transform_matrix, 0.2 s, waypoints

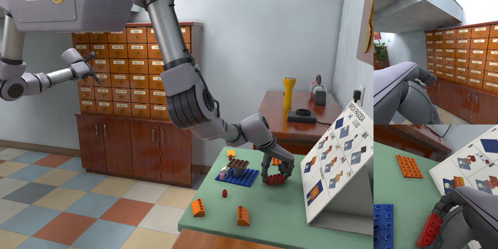R 358 -496 25, 0 0 -100, 77 -64 1, 62, tips 15 2 125, 23 78 126, 5 80 125, -11 40 66, -27 38 59. L 512 437 294, 66 -9 -75, -46 -83 -30, 96, tips 15 12 123, 26 -105 124, 5 -106 125, -16 -106 122, -40 -102 103. Base. Camera -622 -661 496, 85 44 -29, 46 -89 -1
right matrix: 0.641 0.768 0.005 0.358 0.768 -0.641 -0.003 -0.496 0.001 0.005 -1.000 0.025; gripper: 0.062; thumb: 0.015 0.002 0.125; index: 0.023 0.078 0.126; middle: 0.005 0.080 0.125; ring: -0.011 0.040 0.066; little: -0.027 0.038 0.059
left matrix: 0.593 -0.464 0.658 0.512 -0.548 -0.832 -0.093 0.437 0.591 -0.305 -0.747 0.294; gripper: 0.096; thumb: 0.015 0.012 0.123; index: 0.026 -0.105 0.124; middle: 0.005 -0.106 0.125; ring: -0.016 -0.106 0.122; little: -0.040 -0.102 0.103
base: 0.000 0.000 0.000

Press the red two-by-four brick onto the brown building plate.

right matrix: 0.550 0.835 0.005 0.357 0.835 -0.550 -0.002 -0.481 0.001 0.005 -1.000 0.051; gripper: 0.043; thumb: 0.017 0.041 0.120; index: 0.022 0.063 0.123; middle: 0.005 0.063 0.121; ring: -0.011 0.040 0.063; little: -0.027 0.038 0.057
left matrix: 0.593 -0.464 0.658 0.511 -0.547 -0.832 -0.094 0.436 0.591 -0.305 -0.747 0.294
